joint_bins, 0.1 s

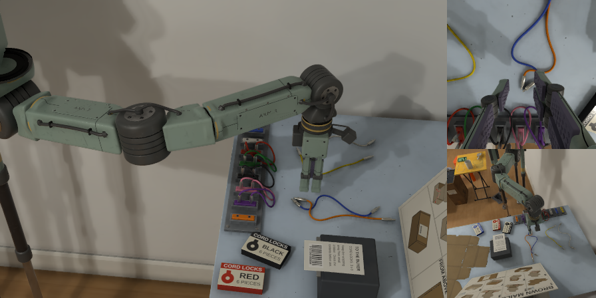R joints 41 100 -92 59 99 -94 -150, 871 -127 70, 1 0 -100, -20 -98 0, 36. Torso joints 604. Base. Camera 573 -1135 1015, 8 76 -64, 100 -10 0

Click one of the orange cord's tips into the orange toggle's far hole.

134 128 127 144 119 140 148 64 128 128 128 128
